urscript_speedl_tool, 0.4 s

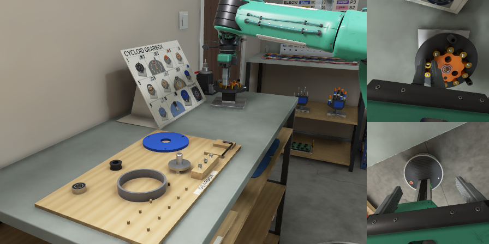R 500 25 1221, -1 100 -1, 62 1 78, 110. L 178 295 1337, 0 100 0, 41 0 91, 11. Base. Camera 403, 0 33 94, 100 0 0

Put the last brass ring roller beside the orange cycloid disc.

speedl(in_tool([0.000, 0.000, 0.000, 0.00, 0.00, 0.00]), a=5) # right
rq_move(0) # right
speedl(in_tool([0.000, 0.002, 0.014, 0.00, 0.00, 0.00]), a=5) # left
rq_move(255) # left
set_base([0.000, 0.000, 0.000])
